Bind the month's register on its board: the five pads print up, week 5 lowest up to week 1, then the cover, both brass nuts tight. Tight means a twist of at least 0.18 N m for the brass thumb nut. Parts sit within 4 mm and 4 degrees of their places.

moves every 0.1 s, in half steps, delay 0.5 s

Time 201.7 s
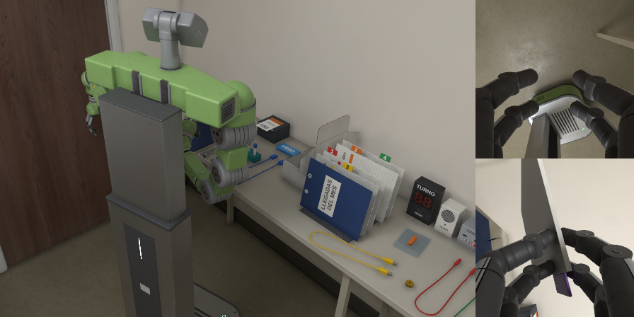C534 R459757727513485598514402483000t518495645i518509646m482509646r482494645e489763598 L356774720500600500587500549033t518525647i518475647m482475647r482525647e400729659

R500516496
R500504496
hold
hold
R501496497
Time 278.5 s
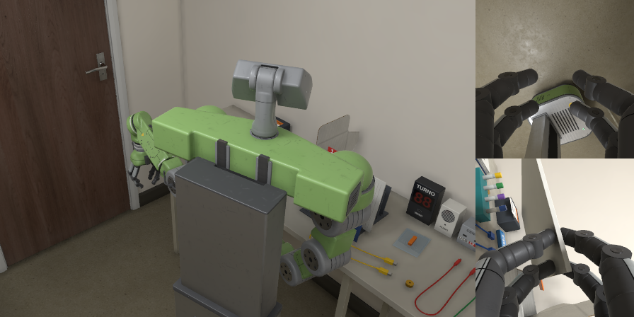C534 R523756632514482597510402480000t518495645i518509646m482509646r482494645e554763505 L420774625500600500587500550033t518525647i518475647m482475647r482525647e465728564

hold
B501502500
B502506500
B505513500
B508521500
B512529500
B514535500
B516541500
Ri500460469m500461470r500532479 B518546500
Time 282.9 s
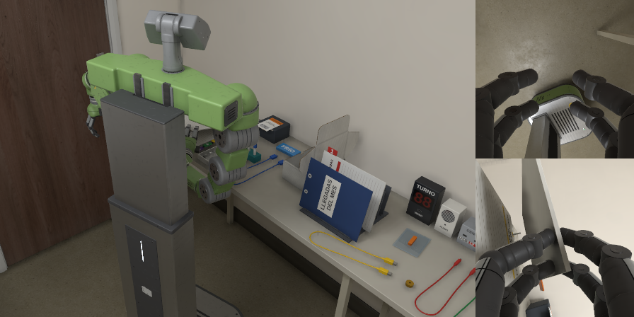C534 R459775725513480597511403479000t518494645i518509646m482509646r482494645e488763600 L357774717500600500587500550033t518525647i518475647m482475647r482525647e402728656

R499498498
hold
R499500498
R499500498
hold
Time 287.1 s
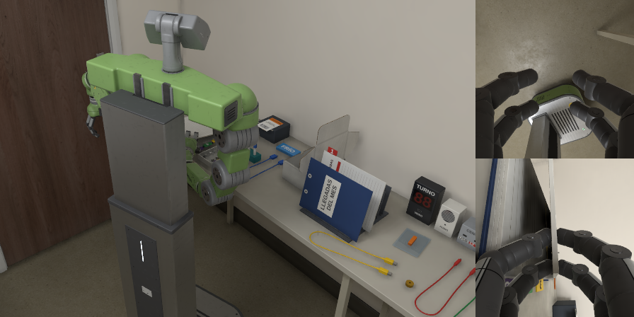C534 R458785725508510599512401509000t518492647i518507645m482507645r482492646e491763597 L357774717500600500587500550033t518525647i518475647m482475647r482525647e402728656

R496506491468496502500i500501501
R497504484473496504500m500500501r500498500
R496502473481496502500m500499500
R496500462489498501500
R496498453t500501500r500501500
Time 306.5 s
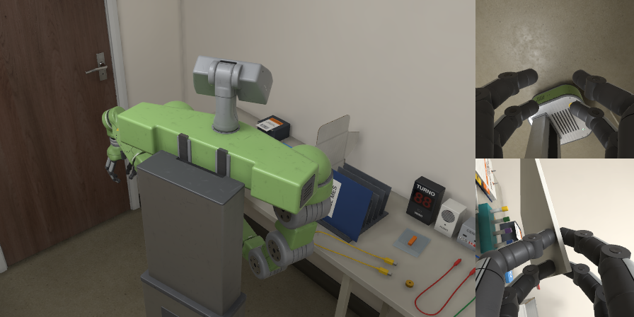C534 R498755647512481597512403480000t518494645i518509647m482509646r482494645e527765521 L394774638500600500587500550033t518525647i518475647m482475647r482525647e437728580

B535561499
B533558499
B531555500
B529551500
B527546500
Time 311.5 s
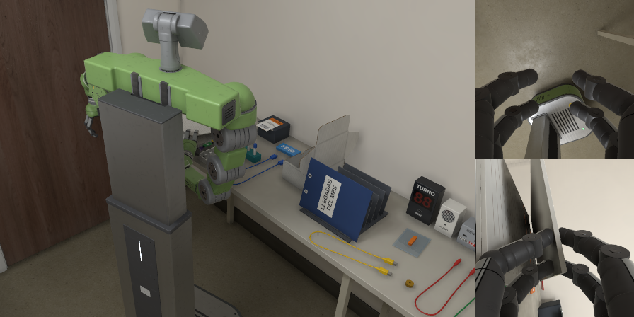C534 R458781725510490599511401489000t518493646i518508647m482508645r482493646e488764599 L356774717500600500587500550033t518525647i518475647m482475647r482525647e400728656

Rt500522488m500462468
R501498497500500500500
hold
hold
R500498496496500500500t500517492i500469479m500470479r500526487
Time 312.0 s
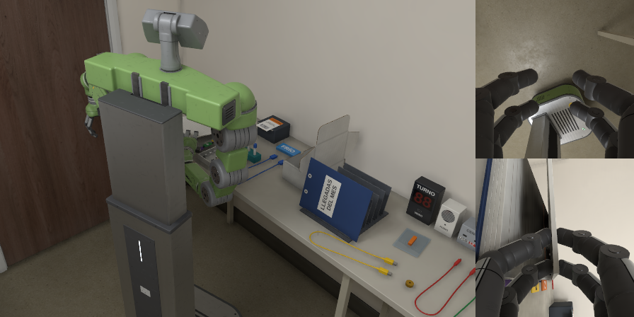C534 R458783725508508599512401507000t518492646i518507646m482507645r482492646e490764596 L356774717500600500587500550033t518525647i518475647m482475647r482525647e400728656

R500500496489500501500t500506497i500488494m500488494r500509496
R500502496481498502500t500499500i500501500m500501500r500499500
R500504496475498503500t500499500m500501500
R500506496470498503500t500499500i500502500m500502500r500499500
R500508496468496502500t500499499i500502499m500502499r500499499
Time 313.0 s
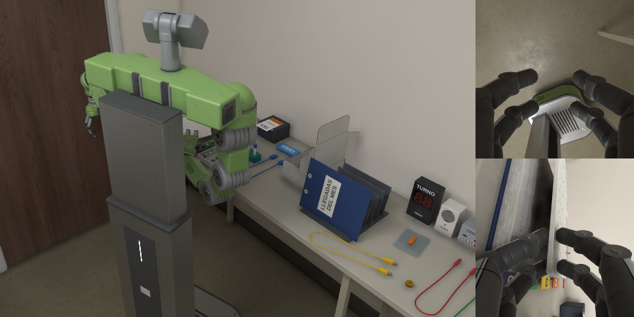C534 R458785725506528596513405527004t518489647i518509646m482509645r482489647e490761596 L356774717500600500587500550033t518525647i518475647m482475647r482525647e400728656

R497496455496500502500t500501500r500501500
R496488453r500503499
R495478460i500501500m500501501r500501499
R496462473i500502501m500503502
R499450483
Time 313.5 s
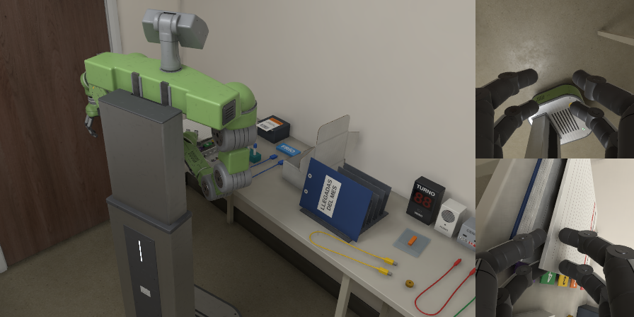C534 R457788721502549587513413548011t518485646i518512646m482511644r482484647e491759596 L356774717500600500587500550033t518525647i518475647m482475647r482525647e400728656

R499452489
R501468493i500501500m500502501
R500482496
Rm500501500
hold
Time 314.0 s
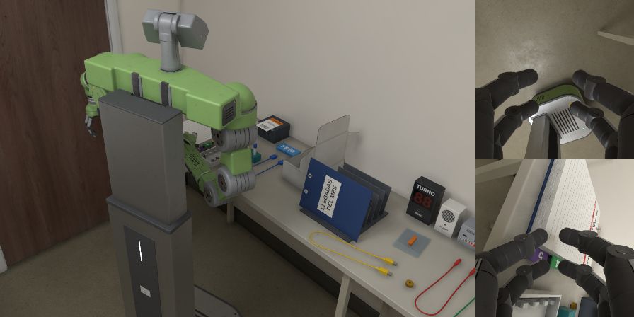C534 R456782712502550587514414549011t518486646i518513646m482512646r482486646e493760590 L356774717500600500587500550033t518525647i518475647m482475647r482525647e400728656

hold
hold
hold
R502500499
hold
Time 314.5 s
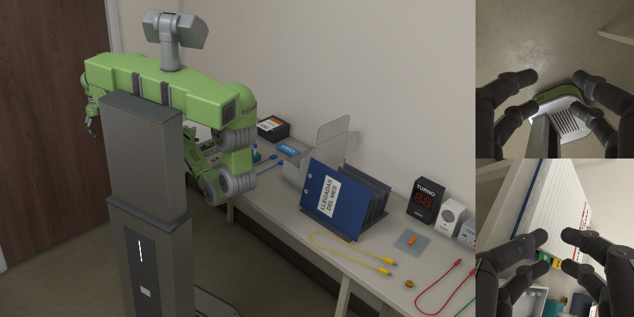C534 R456776711502550587514414549012t518486646i518514647m482514646r482486646e492759590 L356774717500600500587500550033t518525647i518475647m482475647r482525647e400728656

hold
R499498498
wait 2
B497496500
B491490500
B484483500
B478476501
B472469501
B466462501
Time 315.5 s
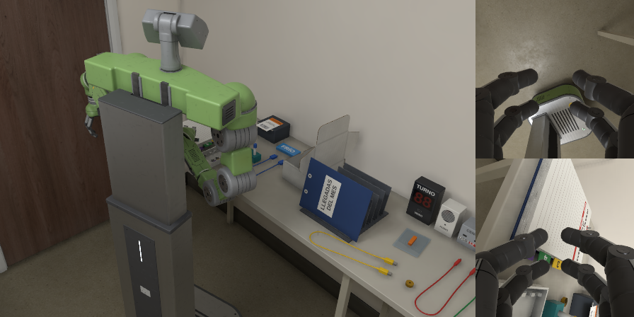C534 R456777711502550587514414549012t518486646i518514647m482514646r482486646e493759590 L356774717500600500587500550033t518525647i518475647m482475647r482525647e400728655

B461457500
B458453501
B455450501
B453448501
B451446501
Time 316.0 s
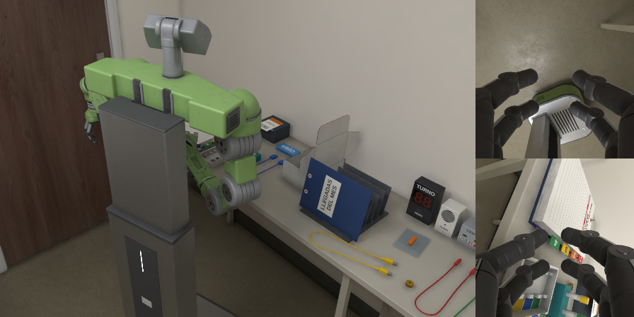C534 R459777696502550587514414549012t518486646i518514647m482514646r482486646e496759578 L359774702500600500587500550033t518525647i518475647m482475647r482525647e403728643

B451445501
B451445501
B453447501
B455450501
B458454501
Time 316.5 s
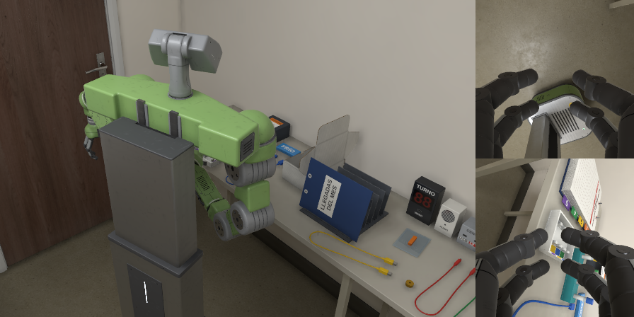C534 R467777663502550587514414549012t518486646i518514647m482514646r482486646e503759547 L367774669500600500586500550033t518525647i518475647m482475647r482525647e411728611

B462458501
B467463501
B472469501
B478475500
B484482500
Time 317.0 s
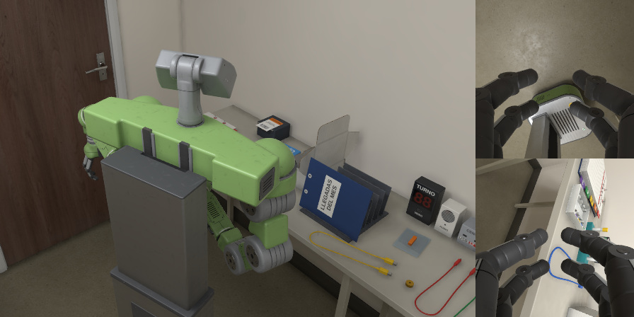C534 R477776625502550587514414549012t518486646i518514647m482514646r482486646e514759505 L376773630500600500586500551033t518525647i518475647m482475647r482525647e421728569

B491490500
hold
hold
hold
hold
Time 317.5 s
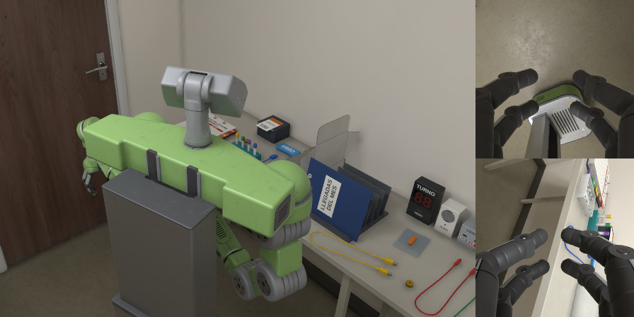C534 R481776606501549587513414549012t518486646i518514647m482514646r482486646e519759488 L381773611500600500586500551033t518525647i518475647m482475647r482525647e426728552

hold
hold
hold
hold
hold
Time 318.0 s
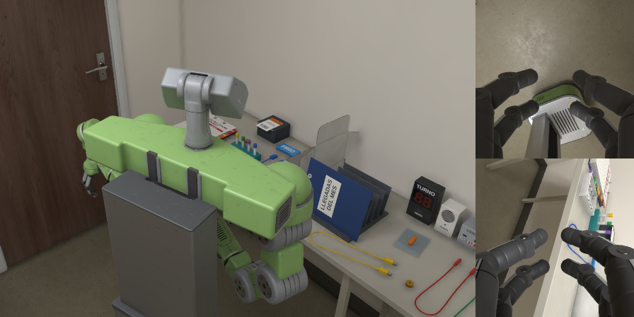C534 R481777605501550587513414549012t518486646i518514647m482514646r482486646e519759485 L381774610500600500586500551033t518525647i518475647m482475647r482525647e426728549

R508494498501498497500
R520488495502494495500
R537480494502490490500
R553472495502486486500
R573460497504480480500
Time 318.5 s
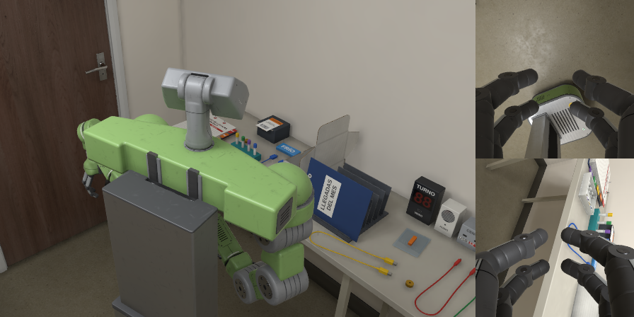C534 R482777604501550587513414549012t518486646i518514647m482514646r482486646e520759485 L381774609500600500586500551033t518525647i518475647m482475647r482525647e427728549

R589452496507476477500
R597448495506474475500
R600448493505474473500
R601448490507472472500
R601452488507472472500
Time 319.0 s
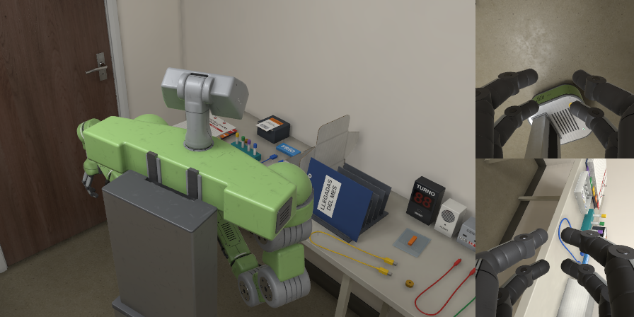C534 R492771604497548588499412548012t518486646i518514647m482514646r482486646e524759481 L381774609500600500586500551033t518525647i518475647m482475647r482525647e427728549

R601454484507470472500
R601456479505470473500
R601460475506470475500
R599462471506470475500
R600464469506470475500
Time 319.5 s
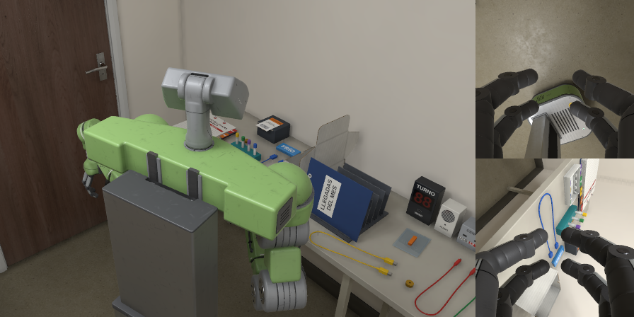C534 R515759603487545588472413540012t518486646i518514647m482514646r482486646e530758476 L381774609500600500586500551033t518525647i518475647m482475647r482525647e426728549

R601466466506468475500r500500501
R602470463504468476500
R602468463504468476500
R600468464505470478500
R601468466505470478500
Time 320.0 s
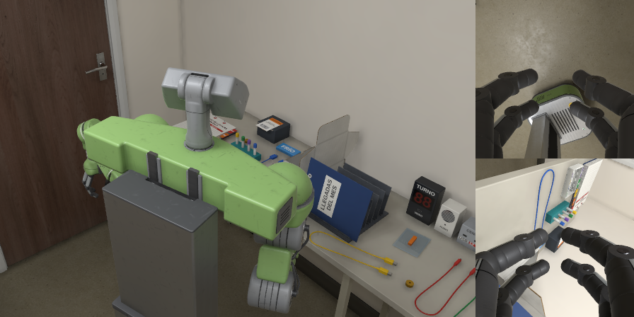C534 R543748597473545585442422523012t518486646i518514647m482514646r482486646e537756479 L381774609500600500586500551033t518525647i518475647m482475647r482525647e426728549

R600468464504468476500
R600468464504468476500
R600468464504468476500
R600468464502470477500
R600468464504470476500
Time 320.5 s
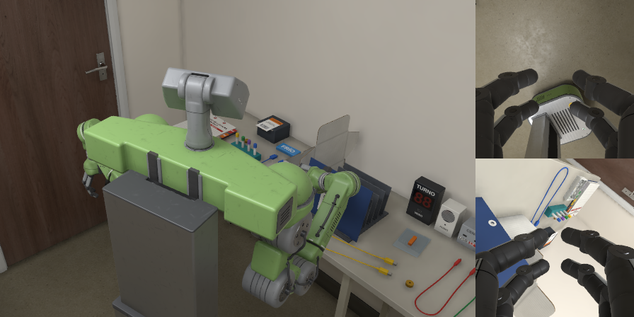C534 R569740588460548578424435500012t518486646i518514647m482514646r482486647e551749488 L381774609500600500586500551033t518525647i518475647m482475647r482525647e426728549

R598470465505470478500
R595474467505470478500
R589480469503472479500
R579490474503474479500
R569500477504476480500
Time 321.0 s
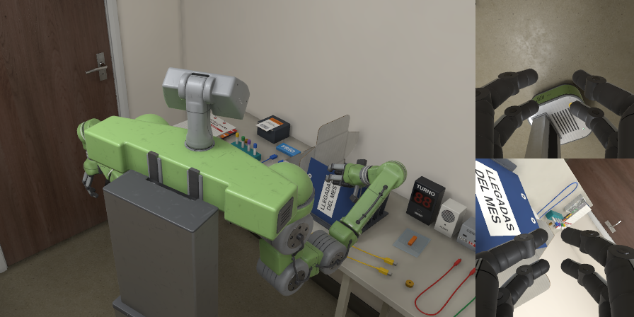C534 R592733580450554568416451477012t518486646i518514647m482514646r482486647e568738494 L381774609500600500586500551033t518525647i518475647m482475647r482525647e426728549

R558512482503478483500
R548522489503480483500e535464513
R536532492504482485500e526476512
R529538495503484488500e519482509
R521538497502488490500e515490508
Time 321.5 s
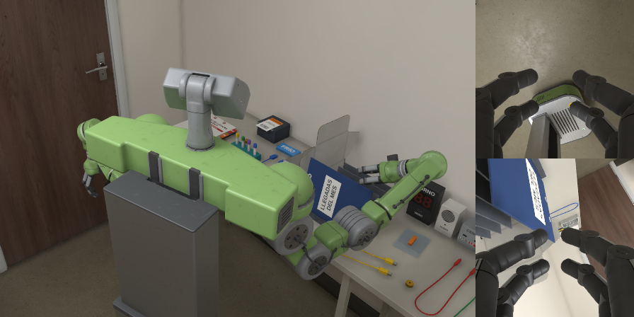C534 R615729573444560557417468453012t518486646i518514647m482514646r482486647e587719499 L382774609500600500586500551033t518525647i518475647m482475647r482525647e426728549

R517530499500492491500
R510520498501494493500
R505510497
R501504497501498497500
hold
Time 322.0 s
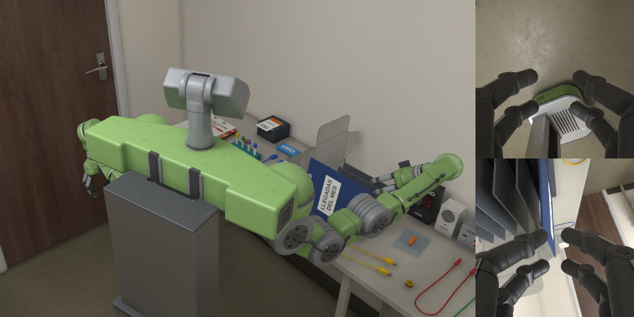C534 R625737571443565549424480438012t518486646i518514647m482514646r482486647e595710501 L382774609500600500586500551033t518525647i518475647m482475647r482525647e426728549

hold
hold
hold
hold
R498500496
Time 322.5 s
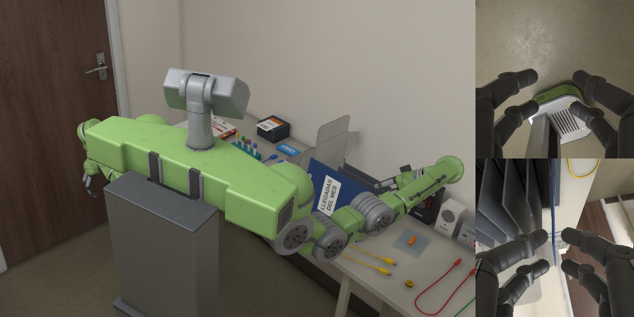C534 R628741571443567547426483435012t518486646i518514647m482514646r482486647e597710502 L382774609500600500586500551033t518525647i518475647m482475647r482525647e426728549

R496500497
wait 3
R495504503
R490510507
R482522513
R476528520
R473532522
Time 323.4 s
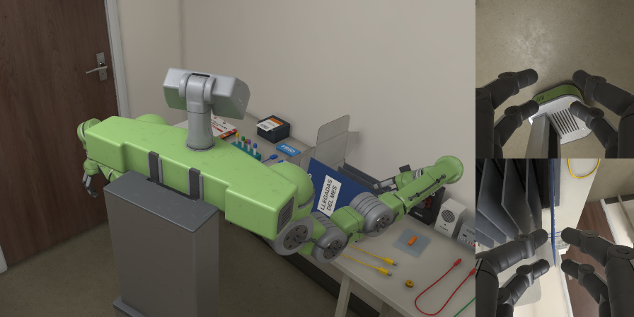C534 R627741571443567547426483435012t518486646i518514647m482514646r482486647e597710502 L382774609500600500586500551033t518525647i518475647m482475647r482525647e426728549

R474528519
R482520513
R488512508
R495504503
R496502497
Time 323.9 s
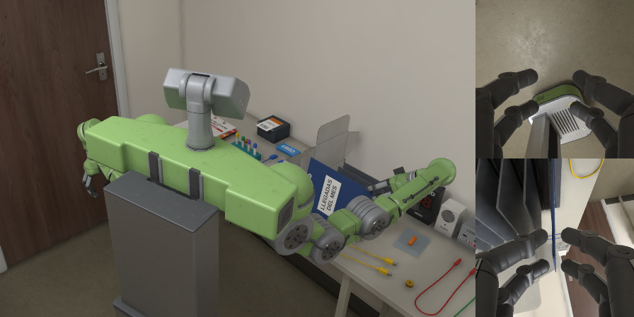C534 R623747575443567547426483435012t518486646i518514647m482514646r482486647e594716504 L382774609500600500586500551033t518525647i518475647m482475647r482525647e426728549

hold
hold
Rt500502501i500497500m500498500r500504500
R499498498t500504501i500495500m500495500r500506500
Rt500504500i500495500
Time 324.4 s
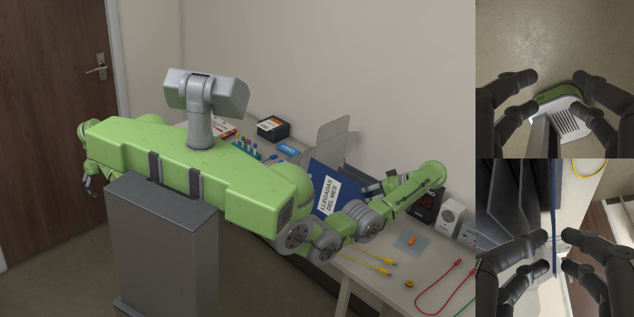C534 R620750578443567547426483435012t518486646i518514647m482514646r482486647e592719505 L382774609500600500586500551033t518525647i518475647m482475647r482525647e426728549

Rt500506500i500494500m500495500r500506500
Rt500506500i500494500m500495500r500506500
Rt500505500i500495500m500495500r500502499
Rt500505497i500491496m500492497r500509496
Rt500515491i500477486m500478487r500524486
Rt500524484i500465475m500466476r500536475
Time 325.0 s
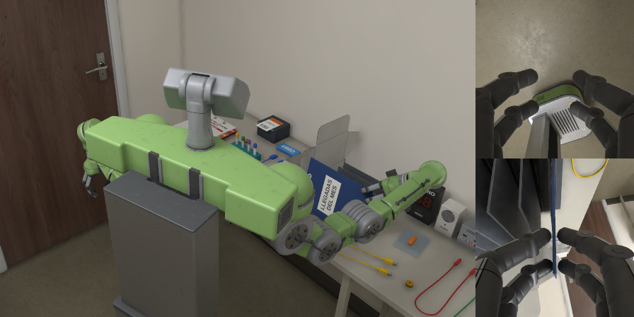C534 R620750578443567547426483435003t518491647i518509647m482510647r482492647e592719505 L382774609500600500586500551033t518525647i518475647m482475647r482525647e426728549

Rt500526483i500463473m500464474r500538472
Ri500464474m500465475
R500492496501500502500r500537473
R502486495r500537474
R504474494506502504500
R507466490510502507500
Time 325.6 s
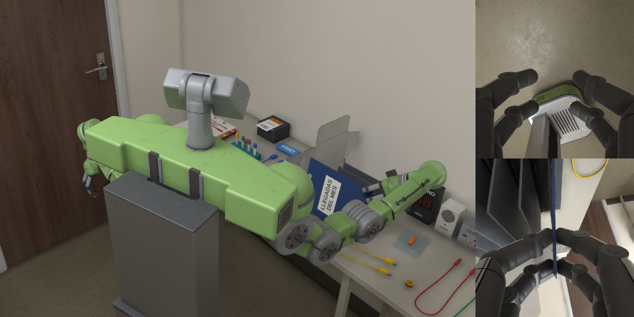C534 R620750578443567547426483435000t518494646i518506646m482506646r482494646e592719505 L382774609500600500586500551033t518525647i518475647m482475647r482525647e426728549

R515458484515504513500
R521452479519504518500
R527450472525506521500
R530448470529506524500
R529448469531506528500
R529448469531506528500
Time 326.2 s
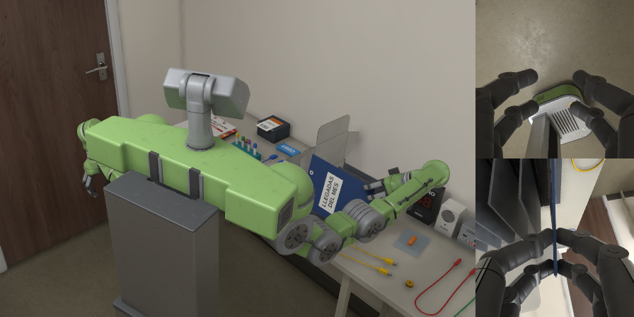C534 R621745577442564551426483435000t518494646i518506646m482507646r482494646e594716503 L382774609500600500586500551033t518525647i518475647m482475647r482525647e426728549

R528450469531508528500
R523452474530508526500
R507458481526506528500
R487468491522506527500
R460480505515504528500
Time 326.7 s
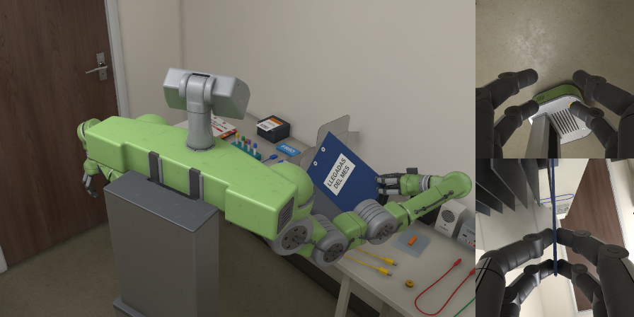C534 R629732571434538565426483435000t518494646i518507646m482507646r482494646e601712496 L382774609500600500586500551033t518525647i518475647m482475647r482525647e426728549

R435490517511504528500
R412498530505502531500
R399504534501502530500
R394506538498506529500
R394506538496508530500
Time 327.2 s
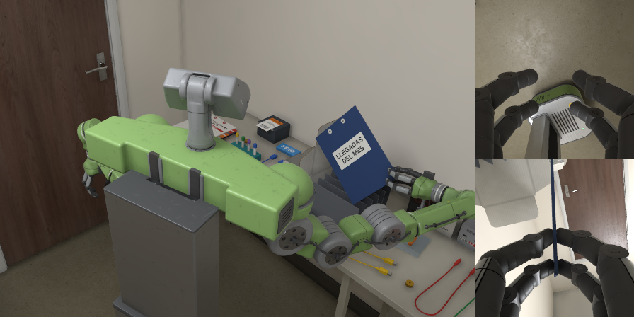C534 R632721567433510574426480436000t518494646i518507646m482507646r482494646e602714492 L382774609500600500586500551033t518525647i518475647m482475647r482525647e426728549

R392506539495512531500
R393506541494514529500
R393506541491518528500
R393506541490520527500
R391506542489522527500e399522459 Le500502500
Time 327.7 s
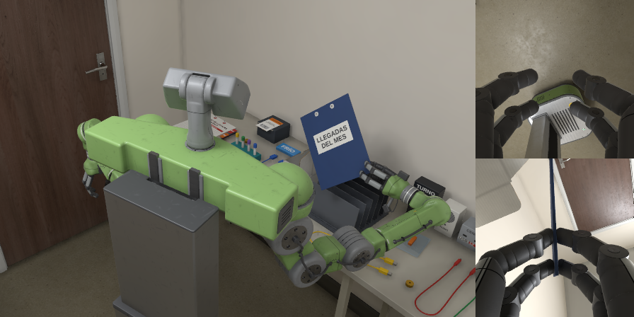C534 R608721575438491578430461439000t518495645i518507646m482507646r482494646e577737490 L382774609500600500586500551033t518525647i518475647m482475647r482525647e426728549

R391506542488522526500t500524485
R394504543486522526500
R394506543486522526500
R394504543486524526500
R391506542486524526500
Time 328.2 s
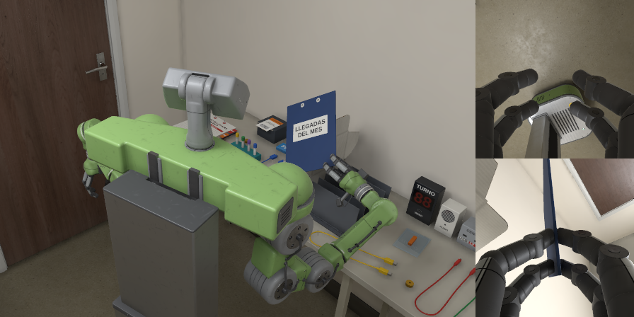C534 R584722586451484586434442452000t518495645i518507646m482507646r482494646e555747484 L381774609500600500586500551033t518525647i518475647m482475647r482525647e426728549

R393504541488524526500t500523486m500464474
R400506540487522524500
R421504530491516519500
R443504520495510513500
R458506513498508510500e498478505 Le500502500
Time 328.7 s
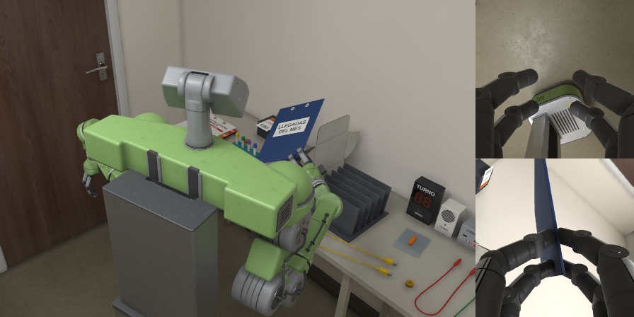C534 R557723597473488596442422474000t518495645i518507646m482507646r482494646e536748472 L381774609500600500586500551033t518525647i518475647m482475647r482525647e426728549

R461506511498506510500
R461506511498506510500e498492510
R459508512498506510500e498502514
R457510511499506512500i500463473m500463473r500536475e497520517 Le498500501
R456510510500506513500
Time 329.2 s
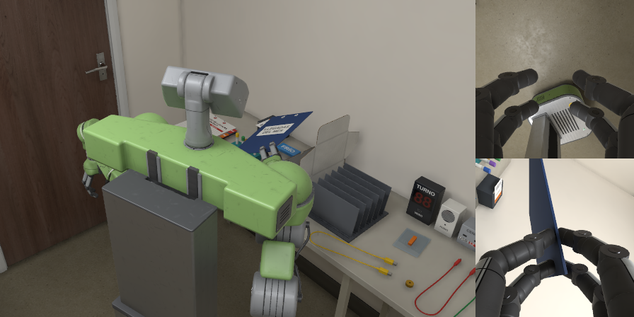C534 R534725607492495600456411492000t518495645i518507646m482507646r482495646e532737468 L381774609500600500586500551033t518525647i518475647m482475647r482525647e426728549

R459514511501506513500
R459514511502506514500
R442530514503506521500
R424544516506506528500
R411558517510506535500
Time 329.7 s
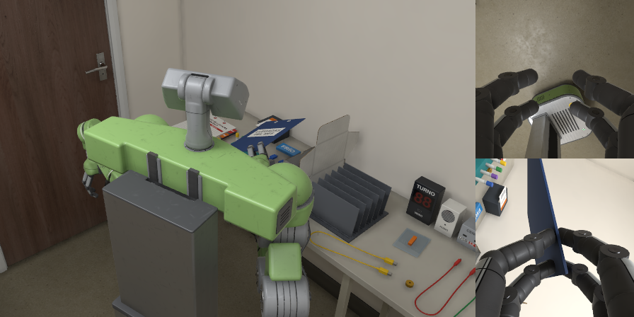C534 R524727611497497600464407496000t518495645i518507646m482507646r482495646e531739472 L381774609500600500586500551033t518525647i518475647m482475647r482525647e426729549

R409564514512504536500
R417566510513502533500
R425560509514502531500
R439550506512502525500
R451540503509500520500
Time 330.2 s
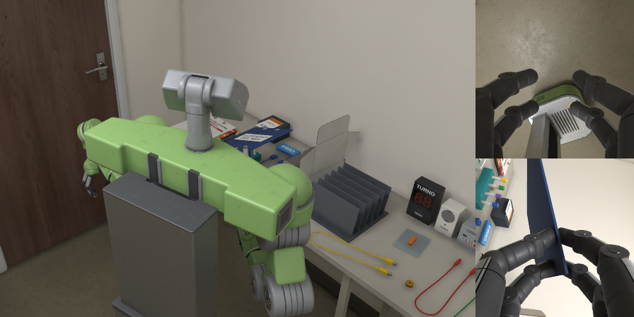C534 R511734614503496600479402497000t518495645i518507646m482507646r482495646e528751478 L381774609500600500586500551033t518525647i518475647m482475647r482525647e426728549

R468528502505500515500t500522487m500463472r500535476
R480516500504500509500e486492513
R490504498
hold
hold
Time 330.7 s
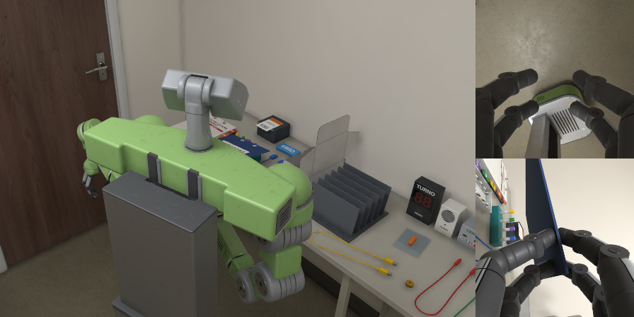C534 R490749618509487599506401487000t518495645i518507646m482507646r482495646e520762487 L381774609500600500586500551033t518525647i518475647m482475647r482525647e427728549

hold
hold
Ri500462472
R503498496
R505498497
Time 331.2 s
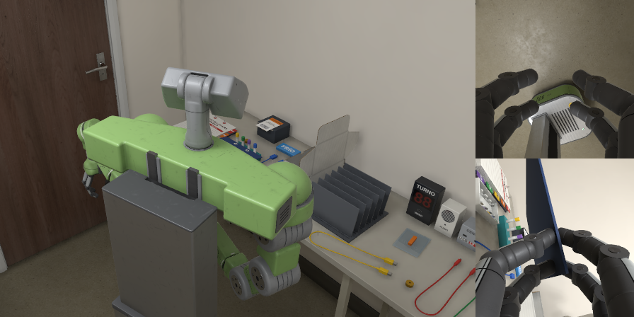C534 R485754618510486598513402484000t518495645i518507646m482507646r482495646e517761489 L381774609500600500586500551033t518525647i518475647m482475647r482525647e427728549

hold
hold
hold
B501501500
Rm500462471r500535477 B505506500
B511513500
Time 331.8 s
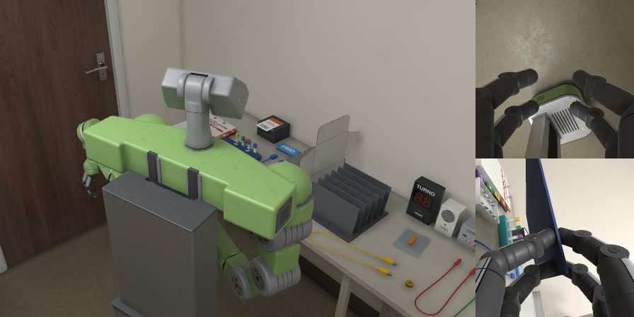C534 R485754618510486598513402484000t518495645i518507646m482507646r482495646e517761489 L381774609500600500586500551033t518525647i518475647m482475647r482525647e427728549

B518520500
B524527499
R498502505501500502500 B530533499
B535539499
B540544499
